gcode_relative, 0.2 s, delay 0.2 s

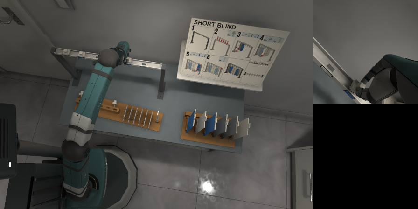R 293 604 389, 17 0 -99, 17 99 3, 4, tips 15 33 124, 16 59 126, 7 45 65. Base. Camera 420 110 1316, 1 27 -96, 100 -1 1

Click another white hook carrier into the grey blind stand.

G91 G1 X0.0 Y0.0 Z0.0 A0.0 B0.0 C0.0 S14.4
M100 (thumb) -0.1 -0.3 -0.1
M100 (index) 0.5 3.1 -1.3
M100 (middle) 0.0 -1.0 6.1
